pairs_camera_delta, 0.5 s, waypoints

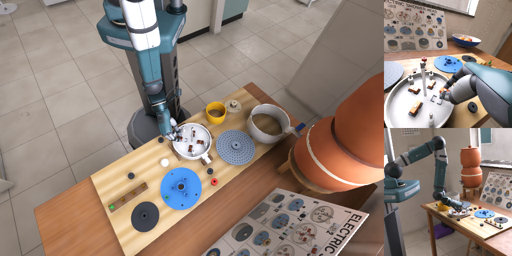R -56 38 772, 50 53 68, -18 83 -52, 0, tips 15 36 124, 16 58 125, 7 44 65. Base. Camera 748, 2 -52 -86

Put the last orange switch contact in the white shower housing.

position x=+16 y=-4 z=+8 rotation rx=-0.2 ry=-1.2 rz=-2.1 thumb thumb_x=+2 thumb_y=+10 thumb_z=-3 index index_x=+1 index_y=-9 index_z=-3 middle middle_x=+0 middle_y=+1 middle_z=-1 | base forward=+0 left=+0 turn_left=+0.0
